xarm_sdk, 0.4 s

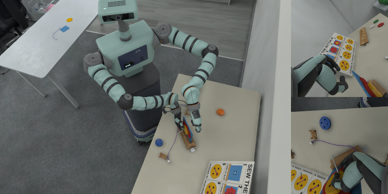R 556 71 107, 99 -5 -9, -9 1 -100, 7, tips 15 24 91, 15 51 92, 5 36 62. L 610 103 223, 17 -3 -98, -97 16 -17, 10, tips 15 -24 91, 15 -55 92, 5 -37 62. Base. Camera 878 -208 1149, -52 15 -84, 45 89 -12
right.set_servo_cartesian([555.8, 71.0, 106.9, -95.3, 0.5, -92.8])
right.set_gripper_position(75)
right.move_thumb(14.8, 24.1, 90.7)
right.move_index(15.1, 51.3, 91.7)
right.move_middle(5.2, 36.3, 61.9)
left.set_servo_cartesian([610.3, 103.2, 222.6, -170.0, -0.2, -99.6])
left.set_gripper_position(100)
left.move_thumb(14.9, -23.8, 90.6)
left.move_index(14.5, -54.9, 92.1)
left.move_middle(5.5, -36.9, 62.1)
base.move(0.0, 0.0, 0.0)

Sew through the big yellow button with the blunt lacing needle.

right.set_servo_cartesian([558.1, 70.6, 105.9, -95.3, 0.5, -92.8])
right.set_gripper_position(62)
right.move_thumb(14.8, 25.7, 90.7)
right.move_index(14.8, 53.1, 91.8)
left.set_servo_cartesian([610.5, 103.0, 222.4, -170.1, -0.1, -99.6])
left.set_gripper_position(98)
left.move_thumb(14.7, -23.7, 90.6)
left.move_index(14.5, -54.9, 92.2)
left.move_middle(5.5, -36.6, 61.6)
